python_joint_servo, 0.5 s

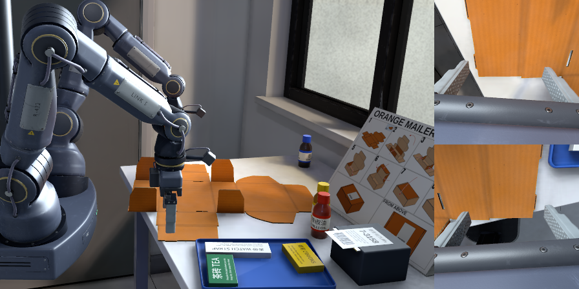R joints 5 17 17 117 -27 52 24, 379 -174 845, 0 7 -100, 8 -99 -6, 108. L joints 5 13 -3 115 -20 52 -1, 380 276 844, 0 -6 -100, -9 -99 6, 108. Torso joints 400. Base. Camera 389 -1244 1328, 8 96 -28, 100 -7 5
right.servo_j([0.089, 0.305, 0.296, 2.048, -0.471, 0.913, 0.423])
right.gripper.move(0.108)
left.servo_j([0.083, 0.220, -0.060, 2.006, -0.347, 0.901, -0.013])
left.gripper.move(0.108)
torso.move(0.400)
base.move(0.000, 0.000, 0.000)

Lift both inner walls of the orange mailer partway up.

right.servo_j([0.071, 0.387, 0.262, 2.074, -0.539, 0.824, 0.479])
left.servo_j([0.101, 0.283, -0.080, 2.048, -0.368, 0.793, 0.004])
